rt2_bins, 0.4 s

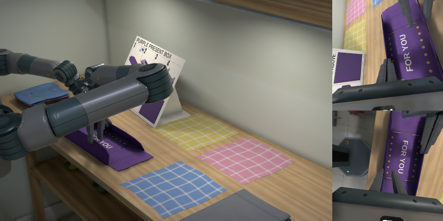R 479 -75 864, -1 17 -98, 99 -12 -3, 30. L 609 14 848, 31 -51 -80, -90 11 -42, 2. Base. Camera -564 -1524 1754, 64 65 -41, 71 -71 -3

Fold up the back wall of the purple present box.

0 140 127 121 128 128 128 197 128 128 128 128 128 128 255 128 128 128
